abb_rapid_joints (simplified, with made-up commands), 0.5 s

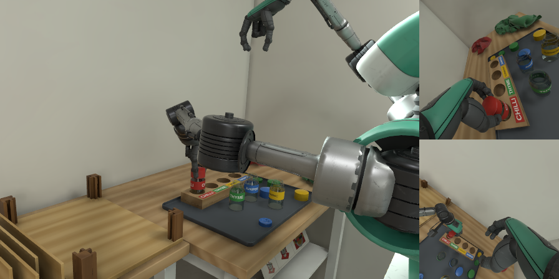R joints 138 26 -76 68 -94 106 -138, 515 -120 488, -1 -1 -100, 100 0 -1, 45, tips 15 17 124, 24 77 126, 6 77 126, -10 40 66, -21 39 59. L joints 102 12 -95 51 120 -61 -44, 631 -26 102, -1 0 -100, -26 97 1, 38, tips 21 -18 125, 24 -71 125, 5 -70 124, -10 -43 56, -22 -42 51. Torso joints 226. Base. Camera 6 745 449, 59 -77 -24, -79 -62 5
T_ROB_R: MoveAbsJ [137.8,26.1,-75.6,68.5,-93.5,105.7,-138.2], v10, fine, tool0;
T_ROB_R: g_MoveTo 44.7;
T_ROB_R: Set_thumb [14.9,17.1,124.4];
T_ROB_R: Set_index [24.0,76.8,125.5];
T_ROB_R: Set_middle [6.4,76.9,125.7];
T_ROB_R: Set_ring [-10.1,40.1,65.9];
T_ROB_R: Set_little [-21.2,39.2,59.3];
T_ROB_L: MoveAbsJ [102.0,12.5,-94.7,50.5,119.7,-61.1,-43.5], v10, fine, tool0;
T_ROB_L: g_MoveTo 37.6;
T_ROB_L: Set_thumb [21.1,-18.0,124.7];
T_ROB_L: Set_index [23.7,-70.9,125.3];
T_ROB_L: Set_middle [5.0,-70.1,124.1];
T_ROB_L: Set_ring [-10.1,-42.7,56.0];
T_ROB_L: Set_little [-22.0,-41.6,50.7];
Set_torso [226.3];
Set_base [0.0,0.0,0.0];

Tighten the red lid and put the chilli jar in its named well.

T_ROB_R: g_MoveTo 44.9;
T_ROB_R: Set_thumb [14.7,17.1,124.4];
T_ROB_R: Set_index [24.0,77.3,125.5];
T_ROB_R: Set_ring [-10.2,40.0,65.8];
T_ROB_R: Set_little [-21.6,39.1,59.4];
T_ROB_L: MoveAbsJ [101.8,12.0,-94.2,49.4,120.1,-62.0,-45.0], v10, fine, tool0;
T_ROB_L: g_MoveTo 49.1;
T_ROB_L: Set_thumb [20.4,-10.9,123.8];
T_ROB_L: Set_index [23.8,-78.6,125.3];
T_ROB_L: Set_middle [5.0,-77.7,124.2];
T_ROB_L: Set_ring [-10.5,-42.2,56.6];
T_ROB_L: Set_little [-22.0,-40.6,51.8];
Set_base [0.0,0.1,0.0];
